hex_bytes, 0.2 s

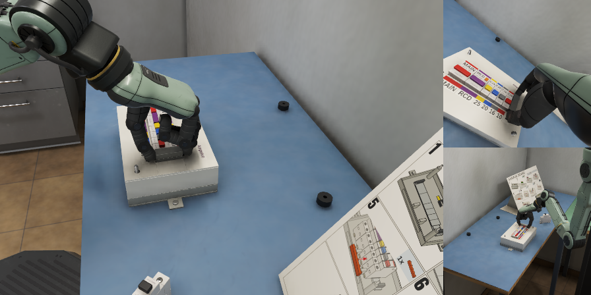R -74 371 474, 1 100 0, 96 -1 27, 26, tips 20 24 149, 19 86 150, 8 53 76, -13 51 68. Base. Camera 451, 2 61 79, 100 -3 0

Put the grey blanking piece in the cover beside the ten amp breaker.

8008017F8800800800C328047EE8027FE80D803800800800800800800800800800
